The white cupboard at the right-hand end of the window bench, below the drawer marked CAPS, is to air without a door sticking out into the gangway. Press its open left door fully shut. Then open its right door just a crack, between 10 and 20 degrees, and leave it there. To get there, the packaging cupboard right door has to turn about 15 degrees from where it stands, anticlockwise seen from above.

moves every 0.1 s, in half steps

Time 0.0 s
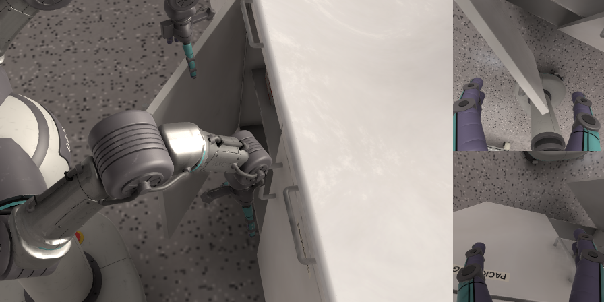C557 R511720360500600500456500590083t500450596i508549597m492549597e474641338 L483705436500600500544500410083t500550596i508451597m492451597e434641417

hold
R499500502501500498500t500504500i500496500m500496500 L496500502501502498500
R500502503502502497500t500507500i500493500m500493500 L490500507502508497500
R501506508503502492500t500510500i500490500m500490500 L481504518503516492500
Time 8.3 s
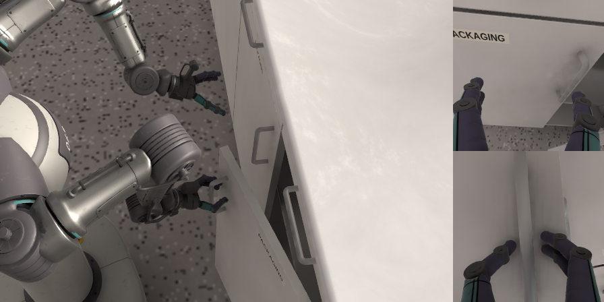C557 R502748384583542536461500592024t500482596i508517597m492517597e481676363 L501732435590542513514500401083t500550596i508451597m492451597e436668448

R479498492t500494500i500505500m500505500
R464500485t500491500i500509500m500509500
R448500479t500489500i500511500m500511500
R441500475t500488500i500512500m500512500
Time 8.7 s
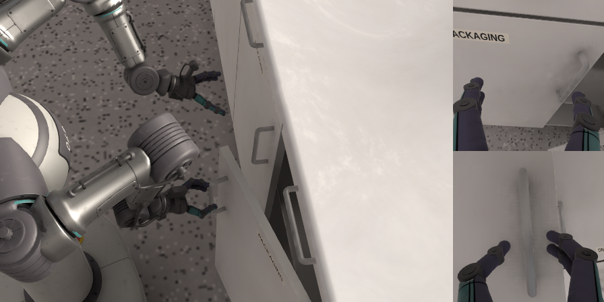C557 R495748381583542536461500592039t500474596i508525597m492525597e479678364 L501732435590542513514500401083t500550596i508451597m492451597e436668448

R442500474t500488500i500512500m500512500e493528510
R453500479t500488500i500512500m500512500e495526506
R466498485t500488500i500512500m500512500e496518505
R483498492t500488500i500512500m500512500
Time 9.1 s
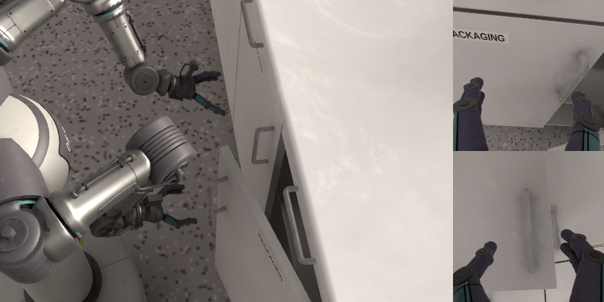C557 R485748376583542536461500592068t500460596i508539597m492539597e478683366 L501732435590542513514500401083t500550596i508451597m492451597e436668448

Rt500490500i500510500m500510500
hold
hold
Ri500501500
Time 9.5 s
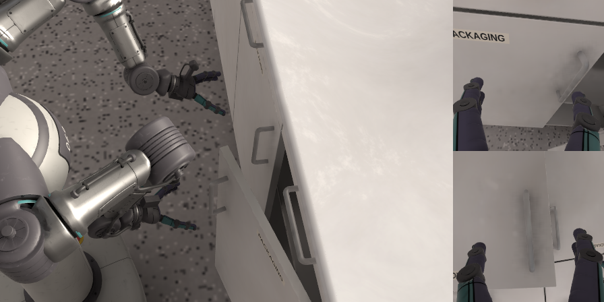C557 R484748376583542536461500592083t500450596i508549597m492549597e478683366 L501732435590542513514500401083t500550596i508451597m492451597e436668448

hold
hold
R498500499
hold
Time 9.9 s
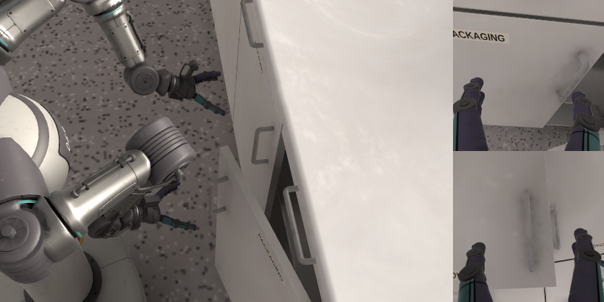C557 R484748376583542536461500592083t500450596i508550597m492549597e478683366 L501732435590542513514500401083t500550596i508451597m492451597e436668448

hold
hold
hold
hold
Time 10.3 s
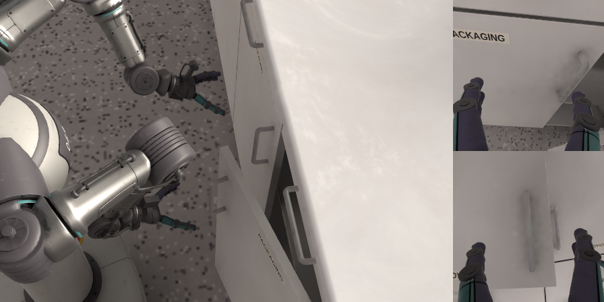C557 R484748376583542536461500592083t500450596i508550597m492549597e478683366 L501732435590542513514500401083t500550596i508451597m492451597e436668448

done
